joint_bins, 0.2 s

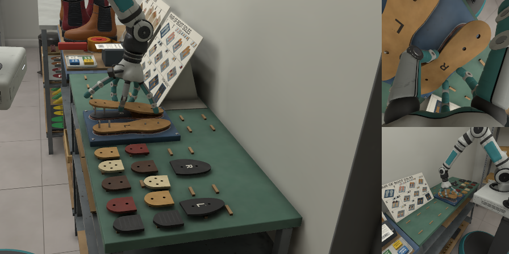R joints -20 31 114 4 47 -69, 459 161 63, -21 -2 -98, 6 100 -4, 67, tips 0 -35 147, 112 -37 129, 19 28 147, -33 45 147, -112 -37 129. Torso joints 719. Base. Camera 393 -1233 641, 19 89 -42, 98 -18 8

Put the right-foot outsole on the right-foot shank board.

128 126 132 130 121 126 85 128 128 128 128 128 128 128 128 128 128 128 128 128 128 128 128 128 128 128
